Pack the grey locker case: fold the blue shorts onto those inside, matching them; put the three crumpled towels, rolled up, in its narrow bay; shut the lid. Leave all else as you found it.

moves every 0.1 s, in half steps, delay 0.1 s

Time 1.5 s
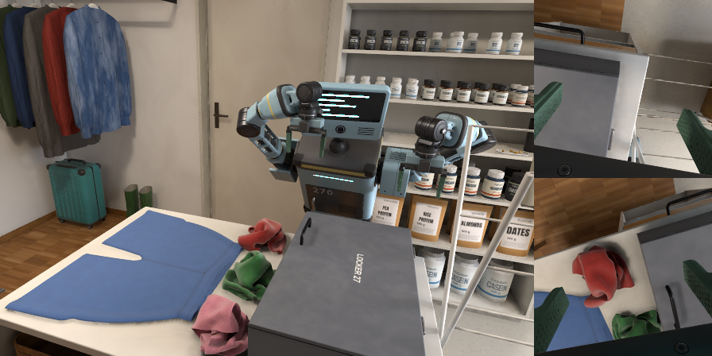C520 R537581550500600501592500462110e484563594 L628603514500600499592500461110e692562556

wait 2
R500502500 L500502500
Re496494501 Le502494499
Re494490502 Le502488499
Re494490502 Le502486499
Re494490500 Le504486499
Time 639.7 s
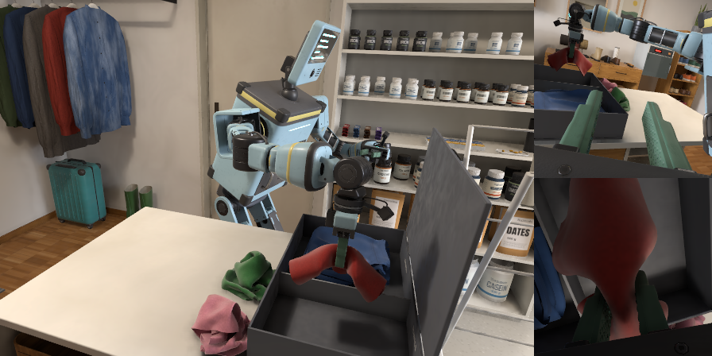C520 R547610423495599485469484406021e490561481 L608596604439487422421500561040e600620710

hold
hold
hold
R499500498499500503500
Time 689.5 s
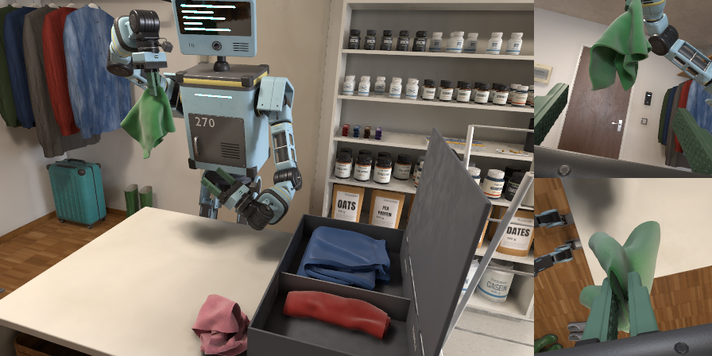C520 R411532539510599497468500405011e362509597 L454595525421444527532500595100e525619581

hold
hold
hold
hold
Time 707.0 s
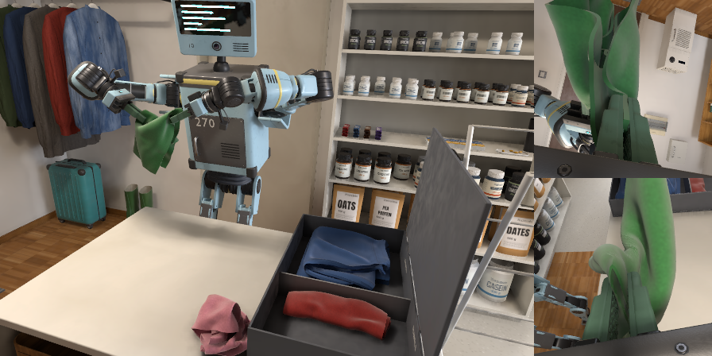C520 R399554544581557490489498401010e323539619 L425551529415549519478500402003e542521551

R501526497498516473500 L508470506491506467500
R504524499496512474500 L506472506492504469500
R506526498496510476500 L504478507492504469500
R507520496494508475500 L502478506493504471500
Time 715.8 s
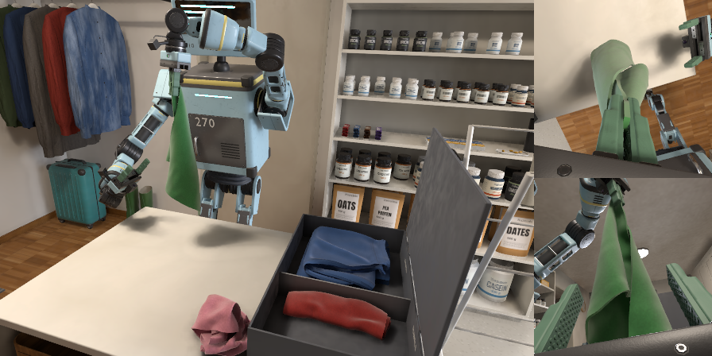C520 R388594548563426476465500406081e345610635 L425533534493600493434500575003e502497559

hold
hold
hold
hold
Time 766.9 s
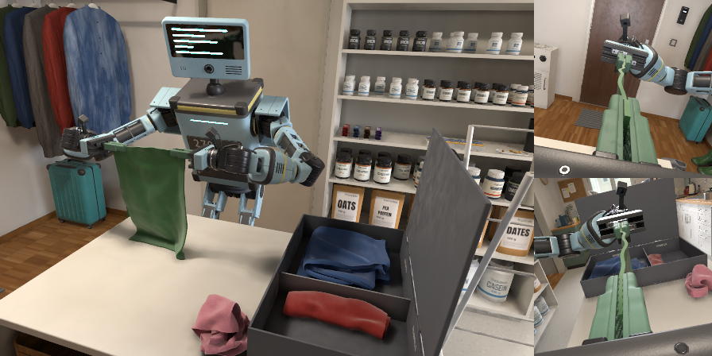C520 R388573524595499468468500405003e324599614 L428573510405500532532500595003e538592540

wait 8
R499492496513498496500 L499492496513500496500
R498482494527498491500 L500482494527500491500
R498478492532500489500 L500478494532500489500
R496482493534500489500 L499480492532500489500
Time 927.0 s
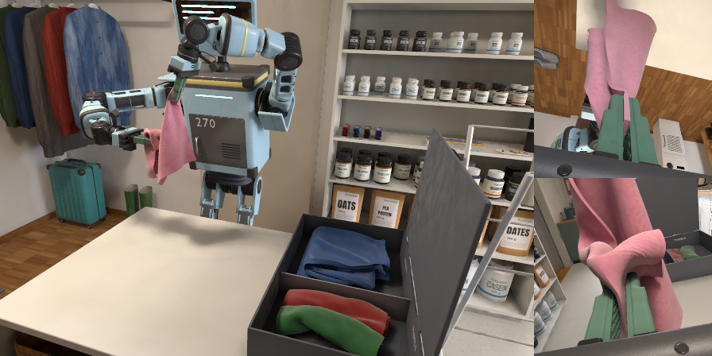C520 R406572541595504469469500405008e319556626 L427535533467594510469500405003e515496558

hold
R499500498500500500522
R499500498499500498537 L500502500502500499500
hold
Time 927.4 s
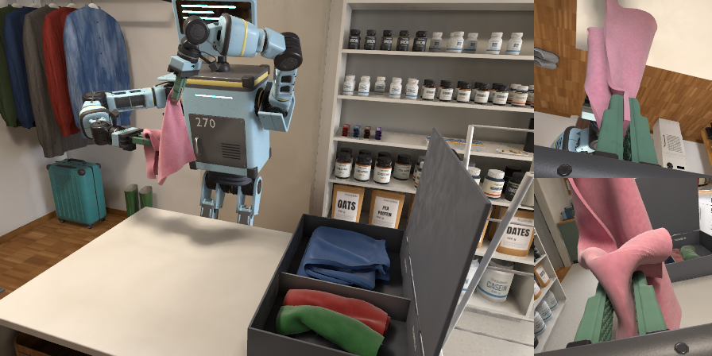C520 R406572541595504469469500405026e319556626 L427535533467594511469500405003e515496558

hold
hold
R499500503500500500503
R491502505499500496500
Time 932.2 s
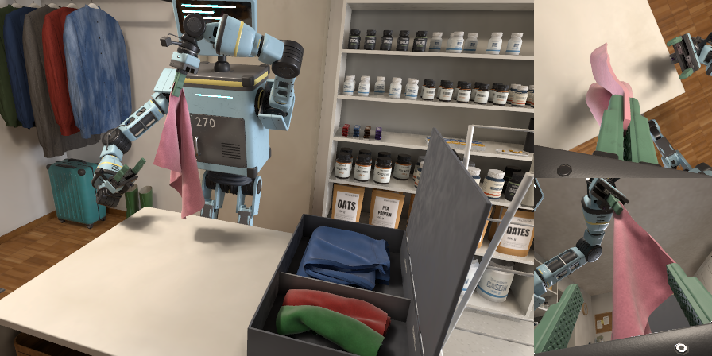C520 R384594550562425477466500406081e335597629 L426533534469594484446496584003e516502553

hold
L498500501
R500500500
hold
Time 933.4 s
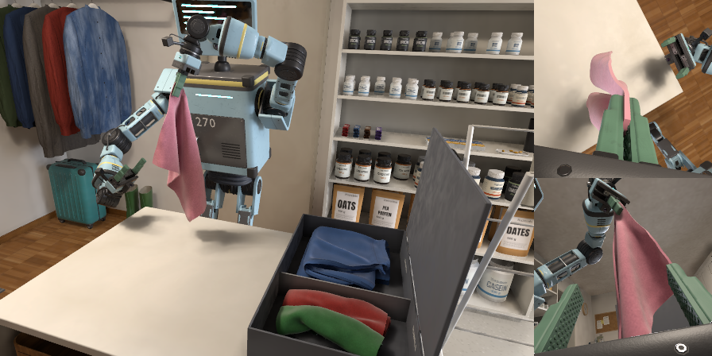C520 R384594550562425477466500406081e336597629 L426533533466593485450496586003e519503552

hold
hold
hold
hold
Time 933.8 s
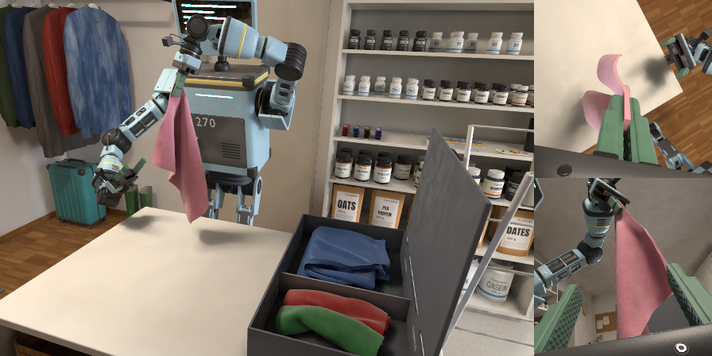C520 R384594550562425477466500406081e336597629 L426533533466593485450496586003e519503552

hold
hold
hold
hold
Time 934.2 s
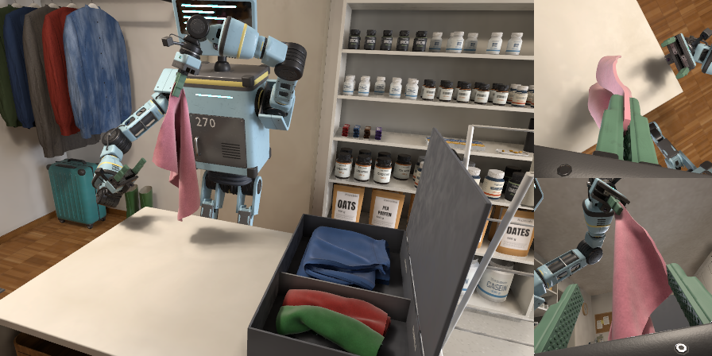C520 R384594550562425477466500406081e336597629 L426533533466593485450496586003e519503552

hold
hold
hold
hold
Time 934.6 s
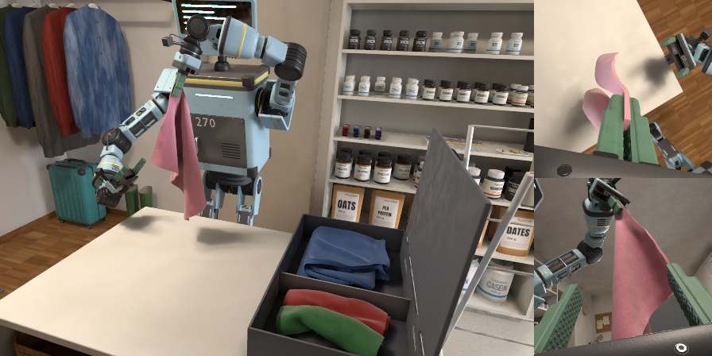C520 R384594550562425477466500406081e336597629 L426533533466593485450496586003e519503552

hold
hold
hold
hold
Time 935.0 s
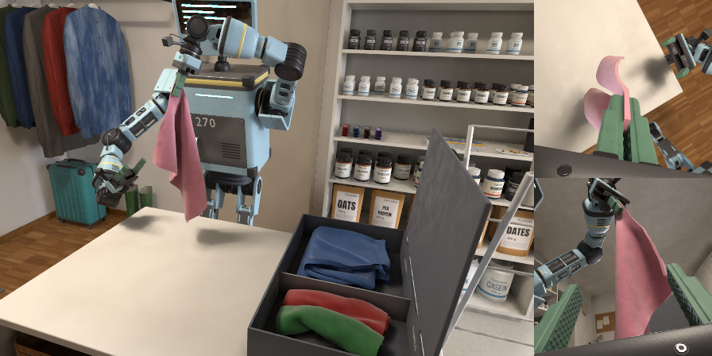C520 R384594550562425477466500406081e336597629 L426533533466593485450496586003e519503552

hold
hold
hold
hold
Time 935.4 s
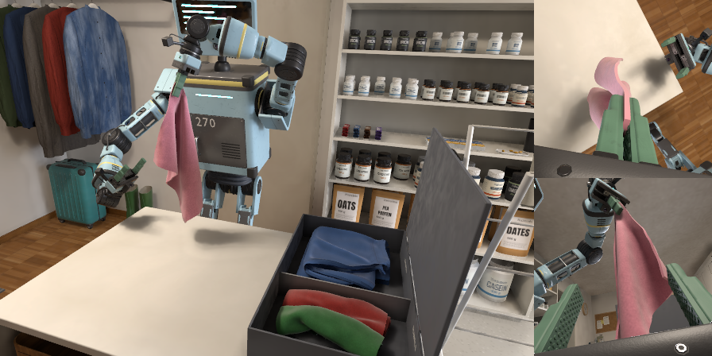C520 R384594550562425477466500406081e336597629 L426533533466593485450496586003e519503552

hold
hold
hold
hold
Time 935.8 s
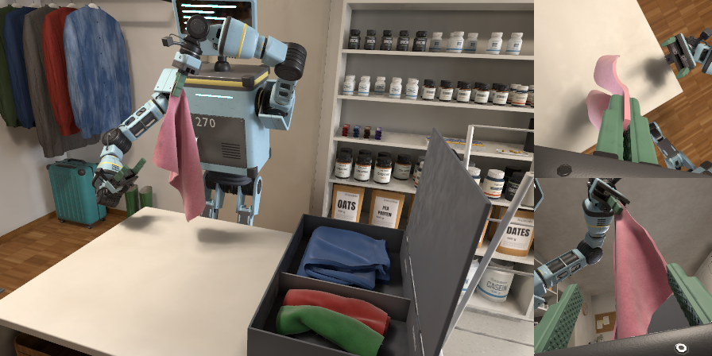C520 R384594550562425477466500406081e336597629 L426533533466593485450496586003e519503552

hold
hold
hold
hold
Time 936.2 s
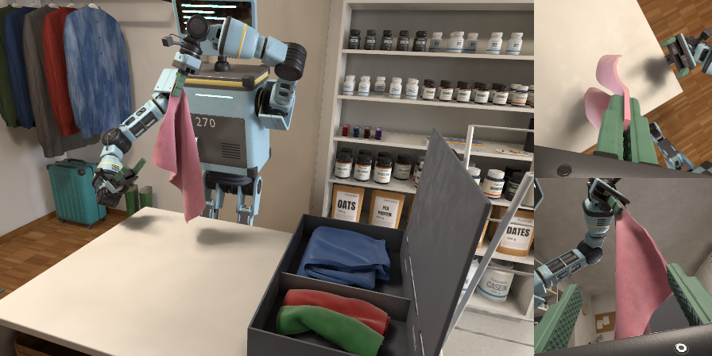C520 R384594550562425477466500406081e336597629 L426533533466593485450496586003e519503552

hold
hold
hold
hold
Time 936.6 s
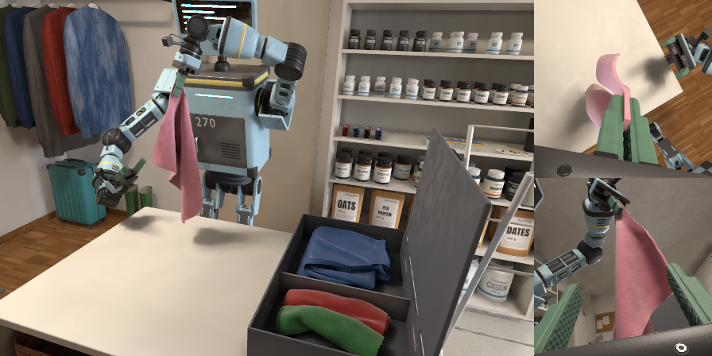C520 R384594550562425477466500406081e336597629 L426533533466593485450496586003e519503552

hold
hold
hold
hold
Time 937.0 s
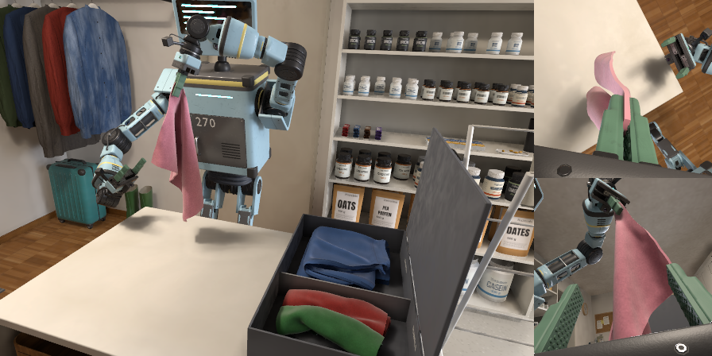C520 R384594550562425477466500406081e336597629 L426533533466593485450496586003e519503552

hold
hold
hold
hold
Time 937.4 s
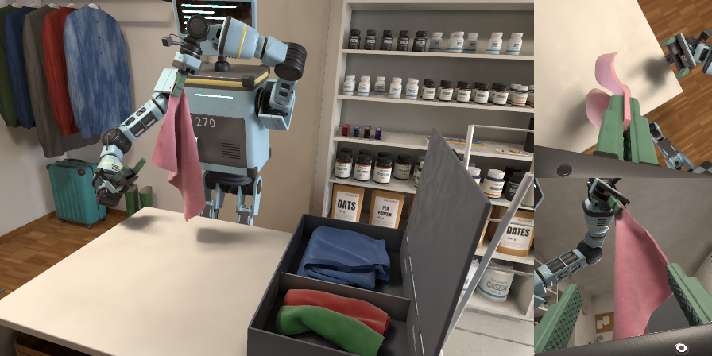C520 R384594550562425477466500406081e336597629 L426533533466593485450496586003e519503552

hold
hold
hold
hold
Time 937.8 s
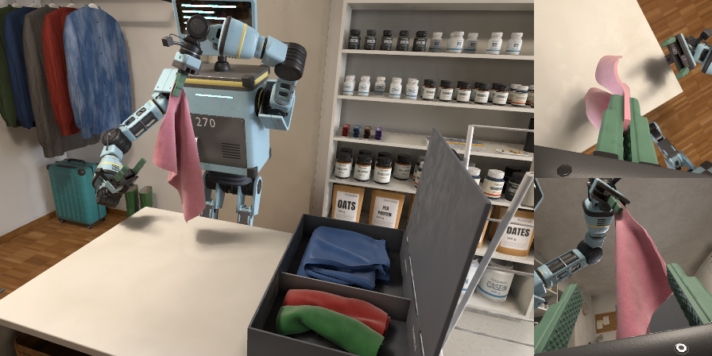C520 R384594550562425477466500406081e336597629 L426533533466593485450496586003e519503552

hold
hold
hold
hold
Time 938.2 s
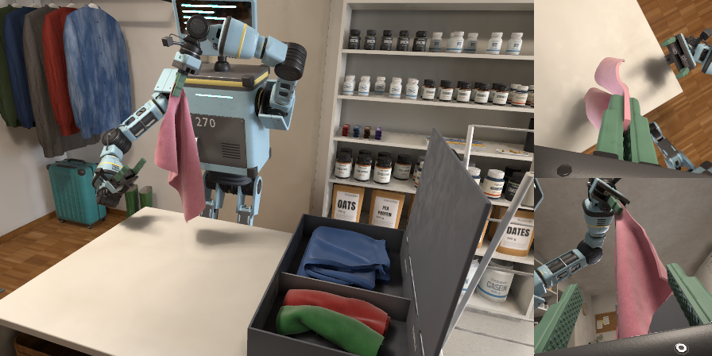C520 R384594550562425477466500406081e336597629 L426533533466593485450496586003e519503552

hold
hold
hold
hold
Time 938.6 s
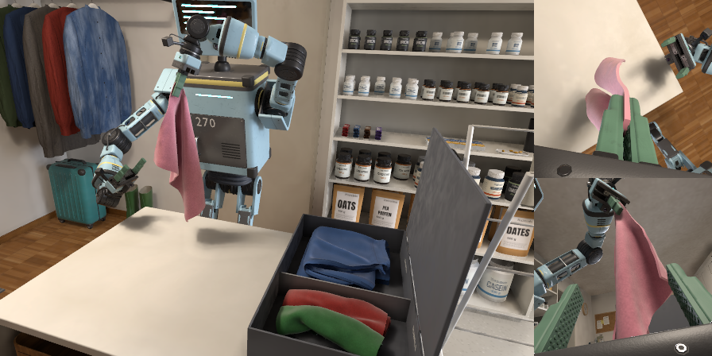C520 R384594550562425477466500406081e336597629 L426533533466593485450496586003e519503552

hold
hold
hold
hold
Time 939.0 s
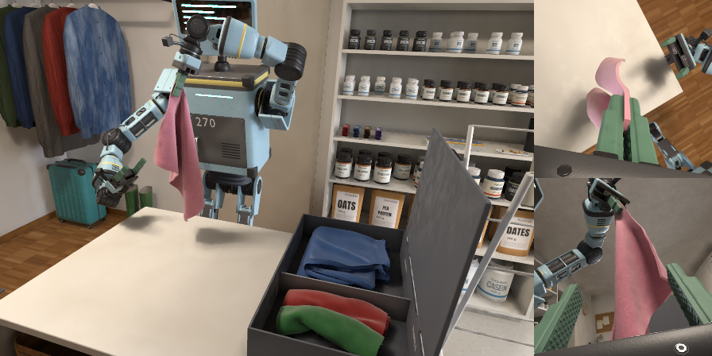C520 R384594550562425477466500406081e336597629 L426533533466593485450496586003e519503552

hold
hold
hold
hold
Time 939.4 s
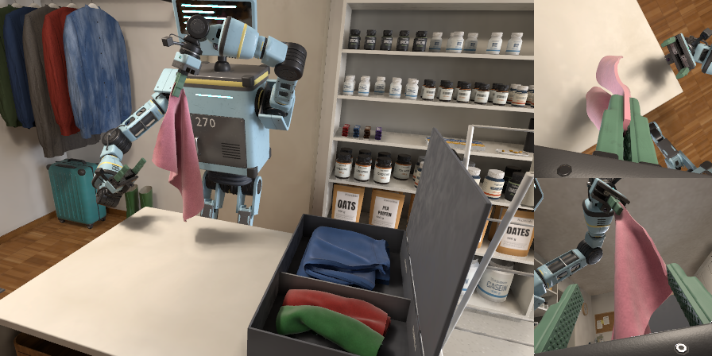C520 R384594550562425477466500406081e336597629 L426533533466593485450496586003e519503552

hold
hold
hold
hold
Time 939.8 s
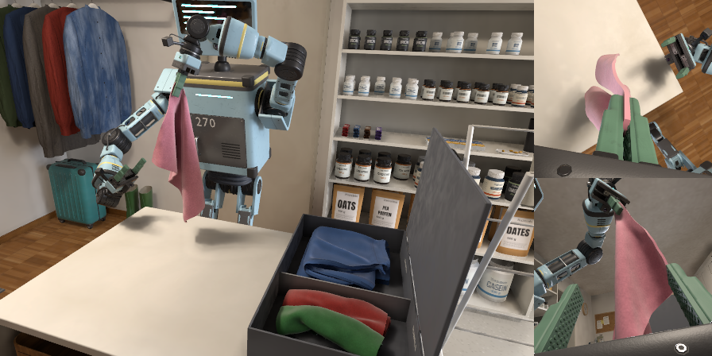C520 R384594550562425477466500406081e336597629 L426533533466593485450496586003e519503552

hold
hold
hold
hold
R508500493499502498495 L501500504
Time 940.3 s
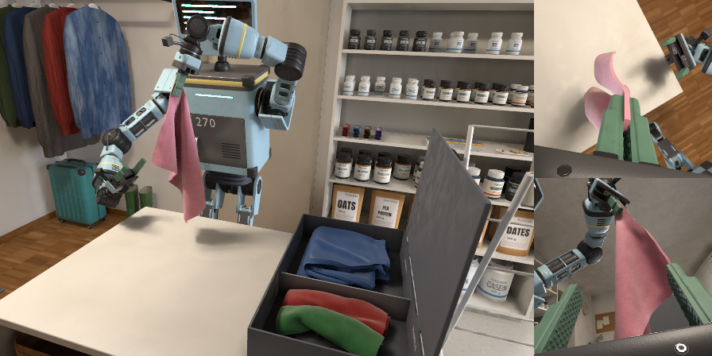C520 R384594550562425477466500406081e336597629 L426533533466593485450496586003e519503552

R515498489499502496491 L502500508
R520498485498502494500 L505498509
R520500485498502494495 L505498509
R520502485496504495500e518506479 L503500510
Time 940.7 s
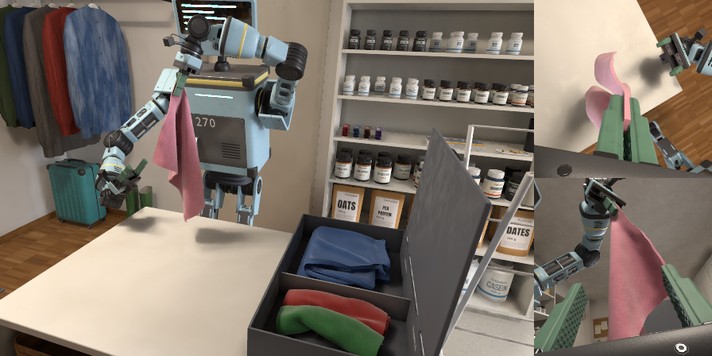C520 R387594547560423477465500406067e338598627 L427533535466593485450496586003e519503553

R522500482496504495495 L504500511e508492506
R523498482498504494500 L504500511
R523500482498504494495 L506500511
R525500481498504492500 L504498513
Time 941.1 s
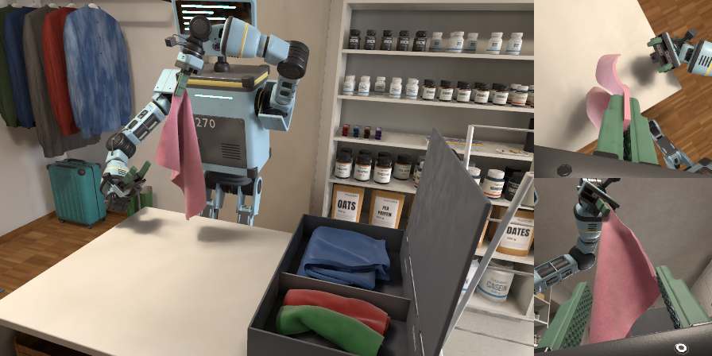C520 R392594543556420477462500408057e342600622 L428533537466593485450496586003e521502554

R525500481498504492494 L504500511
R525500481498504494500 L506500511
R525500481498502494496 L504500511
R523500482498502492500 L504500511
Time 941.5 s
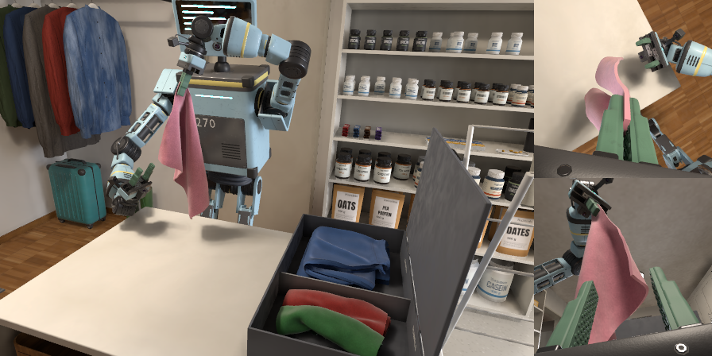C520 R398594539551417477459500409046e349603618 L429533540466593484450496586003e522502554

R522500482496504493495 L503500510
R520500485496504495500 L505500509
R520500485498502494496 L505500509
R518500486498502494500 L503500510
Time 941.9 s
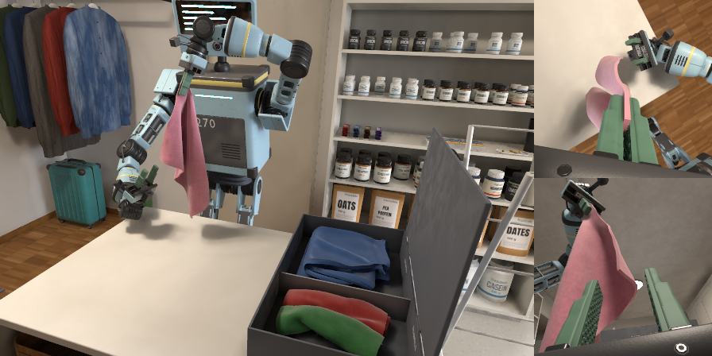C520 R403594536547414479457499410037e357605614 L430533542466593485450496586003e523501554

R517500488499502496500 L502500508
R510500492499502498500 L502500506
hold
hold
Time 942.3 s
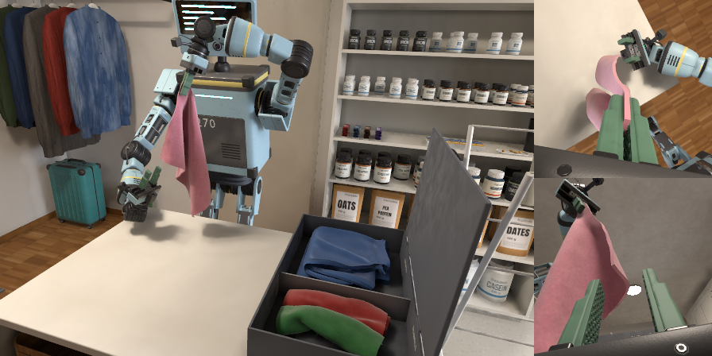C520 R406594533544413479456500410038e362606611 L430533543466593485450496586003e524501555

R500500500
hold
hold
hold
hold
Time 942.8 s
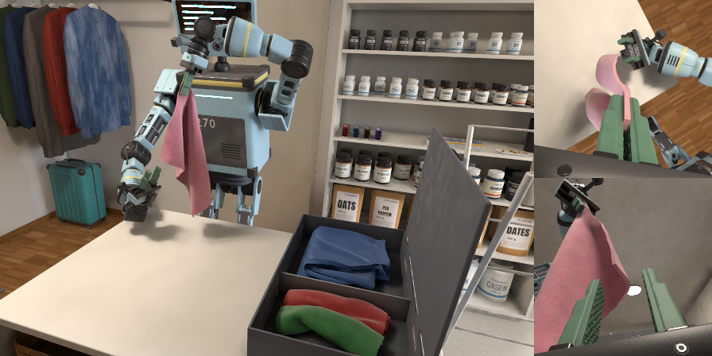C520 R406594533544413479456500410038e362606611 L430533543466593485450496586003e524501555

hold
hold
hold
R504496499494506496500
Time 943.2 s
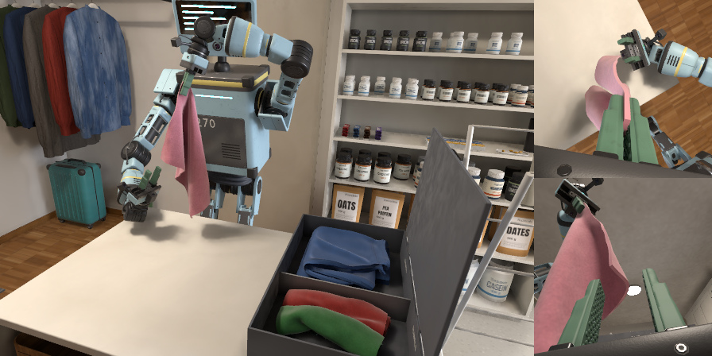C520 R406594533544413479456500410038e362606611 L430533543466593485450496586003e524501555

R510492497491510490500
R514492498488512489500
R514492498486514488497
R515490499484516489500
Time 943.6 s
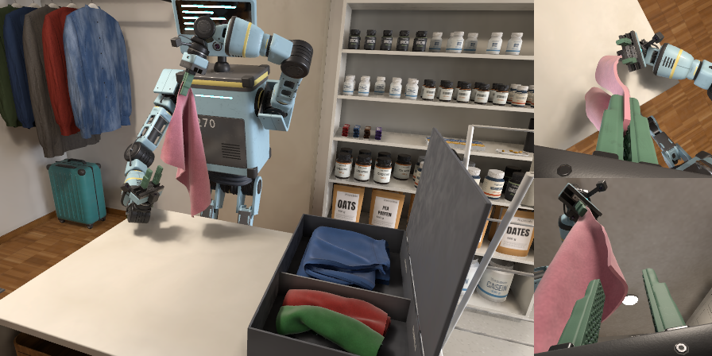C520 R407593533538409482450497413038e367607609 L430533543466593485450496586003e524501555

R515490499483516487500e551492477
R515490499485514486500e555488474
R515490499486514488500
R512492498486512490500
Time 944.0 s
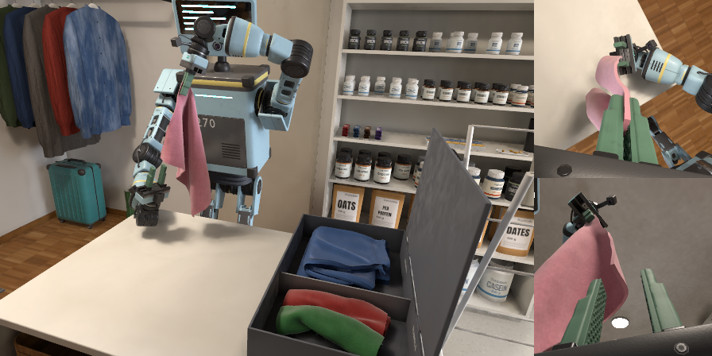C520 R411591533528404489440492420035e378605604 L430533543466593484450496586003e524501555

R510492499487510492500
R506494498492506494500
R502498499
hold
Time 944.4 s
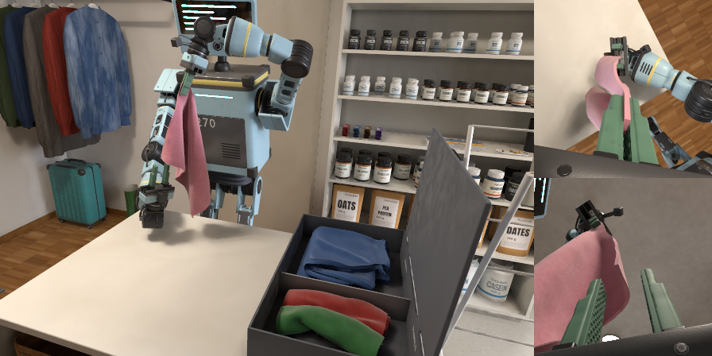C520 R413589533521402496434489426035e389602600 L430533543466593485450496586003e524501555

hold
hold
hold
hold
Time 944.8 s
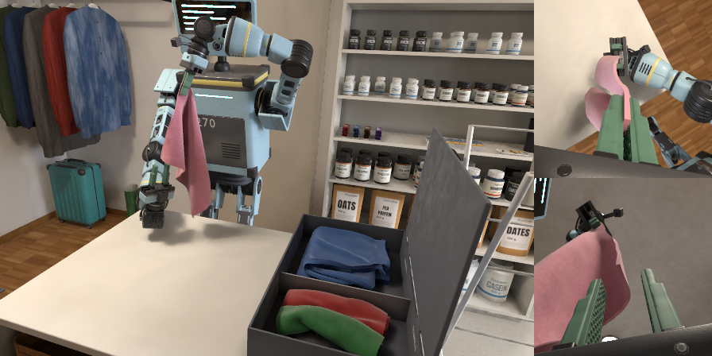C520 R413589533521402496434489426035e389602600 L430533543466593485450496586003e524501555

hold
hold
R504482499500502500500
R508464499500502500497
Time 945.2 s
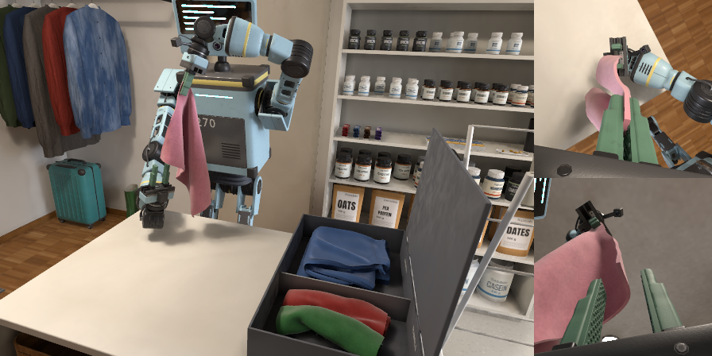C520 R413589533521402496434489426035e389602600 L430533543466593485450496586003e524501555

R509458501
R508460499e471510516
R508462499
R508466499500500500496
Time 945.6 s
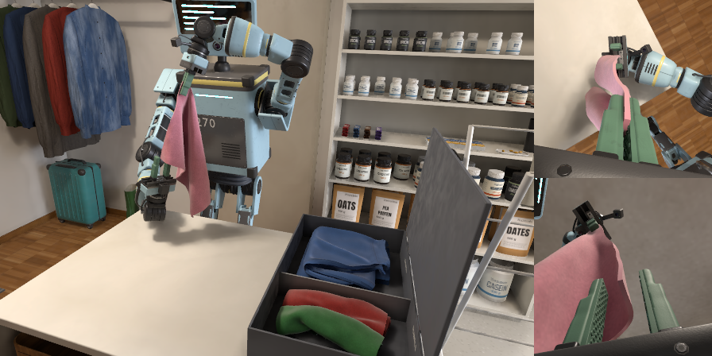C520 R414580532521402496433489426032e380604603 L430533543466593485450496586003e524501555

R506470498
R504476499
R502486499
hold
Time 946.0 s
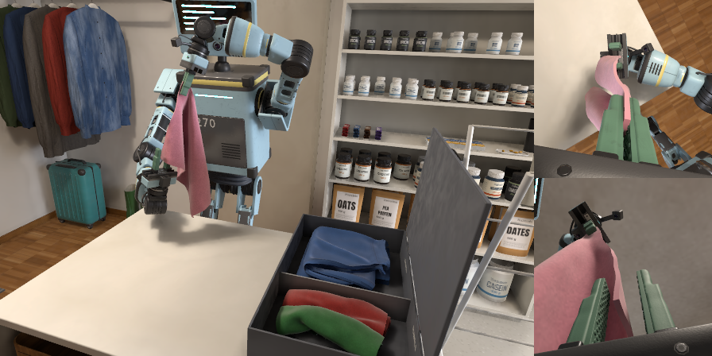C520 R416574532520402496433489426028e377605604 L430533543466593485450496586003e524501555

hold
R500500500500500500487
hold
hold
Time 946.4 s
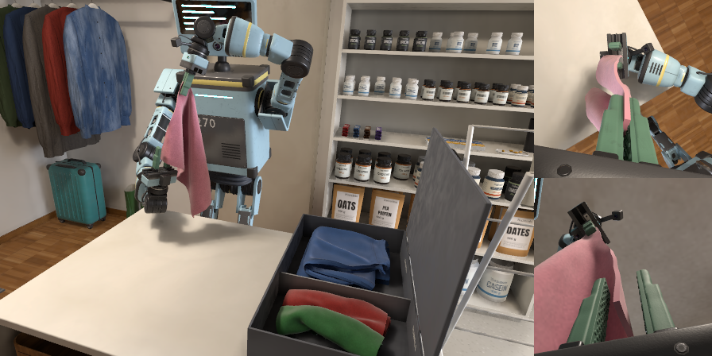C520 R416573532521402495433489426021e377605604 L430533543466593485450496586003e524501555

hold
R500500500500500500485
hold
hold
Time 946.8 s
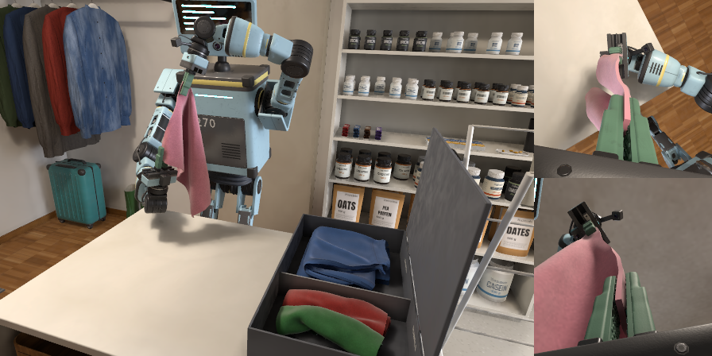C520 R416573532521402495433489426003e377605604 L430533543466593485450496586003e524501555

hold
hold
hold
hold
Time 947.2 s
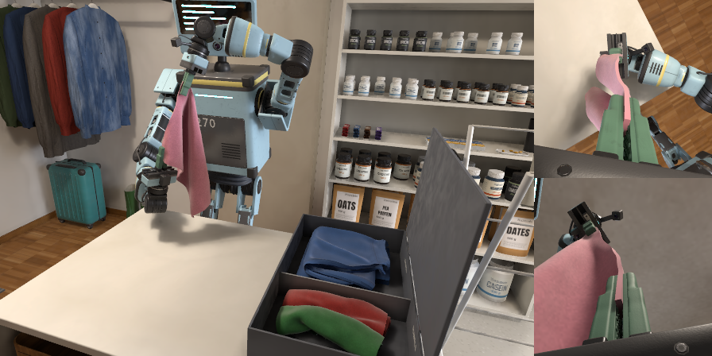C520 R416573532521402495433489426003e377605604 L430533543466593485450496586003e524501555

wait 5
R496498501506496506500 L504500492497508505500
R490498501513492513500 L506500485495516510500
R485498501516492516500 L507502483494518513500
R487496498518492517500 L507502483494518513500
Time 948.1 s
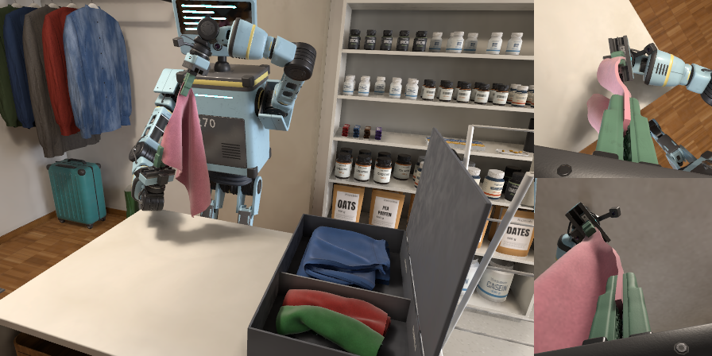C520 R414573532526404490436490423003e372605606 L431533541460590485456496590003e527503554

R487496498518490517500 L507502483494518513500
R485496501518490515500 L506504481494520513500
R485496499518490517500 L506504481494520515500
R484496497519488519500e440476517 L504504480494520515500
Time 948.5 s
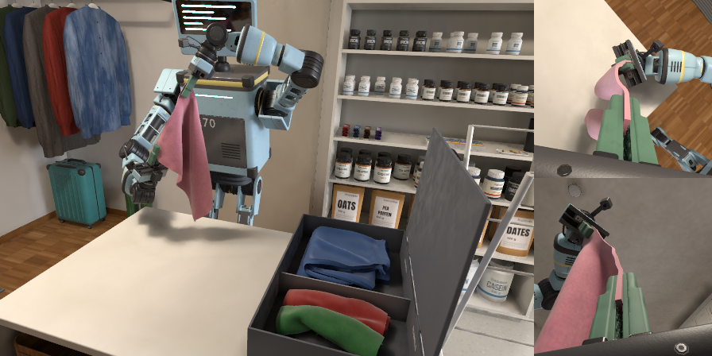C520 R411572532539410480443494418003e360605612 L432534537450585487470496595003e533509552

R482494497519488519500e440470516 L503506478492520515500
R480492498518490517500e445468518 L503506478492522515500
R481492500519490519500 L503506476493522517500
R480492498518488522500 L502506474495522518500
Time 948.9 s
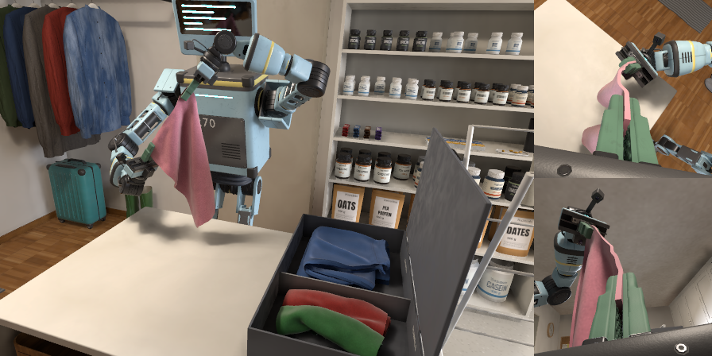C520 R407570531553420472450498413003e348599616 L433535533439579492486499599003e538516550

R480494498513488521500 L500510475501524521500
R479490499509490522500 L498512473501524523500
R476490497509490522500 L496514470502522525500
R476488497509490522500 L494514470502522525500
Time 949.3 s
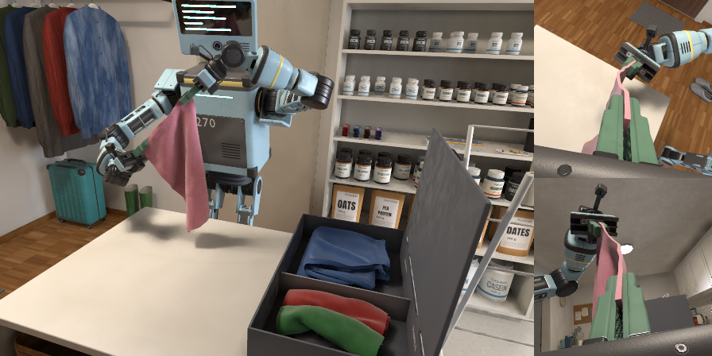C520 R403568531567433469458499409003e337590618 L433538527426568504503498600003e542526548

R475488495510490524500 L496516468502524525500
R475486495509490522500 L496516470501524523500
R477486495509490522500 L495518472501522523500
R481486494509490522500 L494518477501520523500
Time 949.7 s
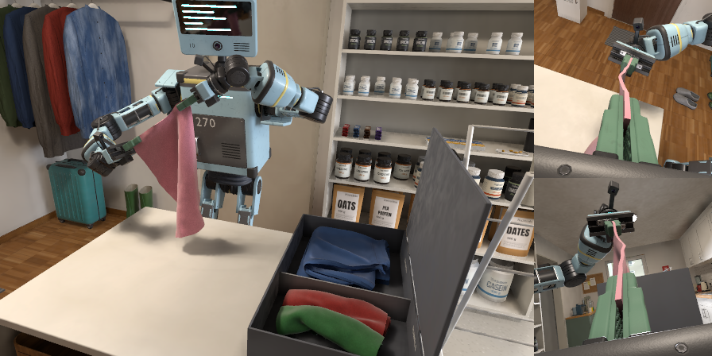C520 R398566530580448470465499406003e330580619 L432541520418554518521498598003e541538545

R481486494509494522500e480446496 L495520478504516524500
R482486491510496524500 L496520480506512525500
R484486490508498525500 L496520480507506527500
R486484490508498525500 L496520482507502527500
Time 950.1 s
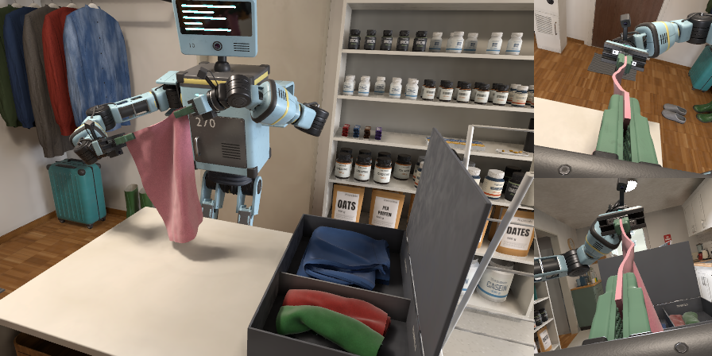C520 R394563528589465471469500405003e326569619 L431546516412537529531500595003e538549543

R486484490508500525500 L497522484508500525500
R486482490508500525500 L497522484508500525500e499542504
R486484490507500523500 L498524486508500525500e497542505
R488484489507500523500 L498524488507500523500e494548506
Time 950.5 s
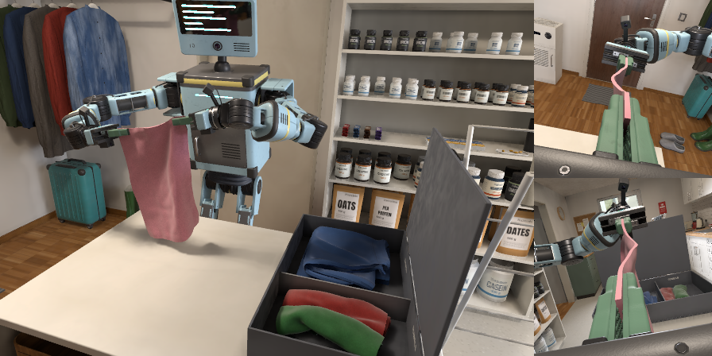C520 R391559526594484469469500405003e324559619 L430550512406517531531500595003e538559544

R487482487507500523500 L498524488507500523500
R488484489506498519500 L497522490507500521500
R494490494504498511500 L498514494504500513500
hold
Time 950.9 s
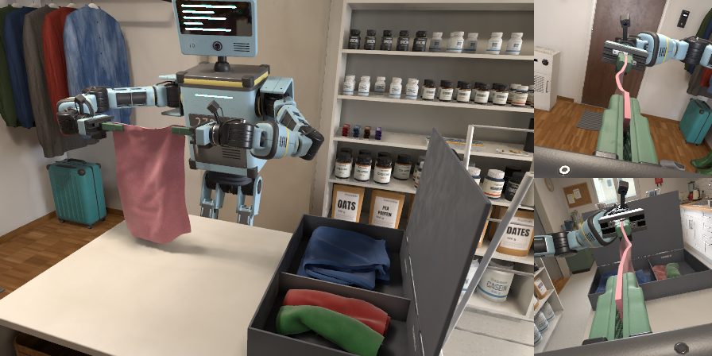C520 R388555524595499469469500405003e323549618 L429556510405501531531500595003e536569545

hold
hold
hold
hold
